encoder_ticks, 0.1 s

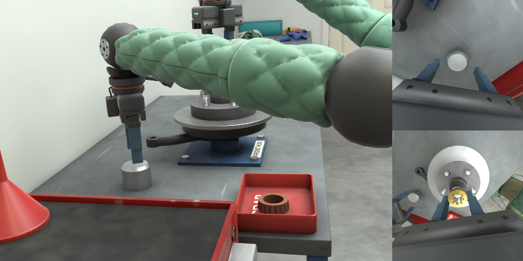R joints 136 37 -113 110 -55 85 -52, 659 -103 226, 1 0 -100, -90 -44 -1, 42. L joints 102 27 -92 84 -80 93 -115, 868 51 80, 0 -1 -100, -13 99 -1, 81. Torso joints 448. Camera 826 935 373, -9 -95 -29, -99 12 -7
3591,2465,758,3296,1419,3011,1454,42,3213,2352,996,3006,1141,3110,738,81,448

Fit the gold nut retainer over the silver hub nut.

3587,2463,759,3301,1416,3005,1460,32,3213,2352,996,3006,1141,3110,738,81,448
